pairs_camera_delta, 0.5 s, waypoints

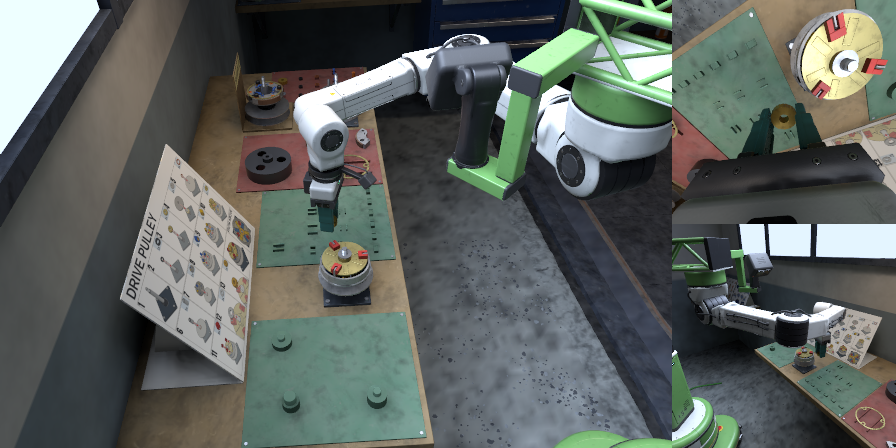R -14 -9 1178, 3 73 68, -21 67 -71, 32. Base. Camera 914, -4 -73 -68

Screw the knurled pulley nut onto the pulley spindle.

position x=+29 y=+38 z=-80 rotation rx=-0.1 ry=+0.2 rz=-0.3 grip=-10 | base forward=+0 left=+0 turn_left=+0.0
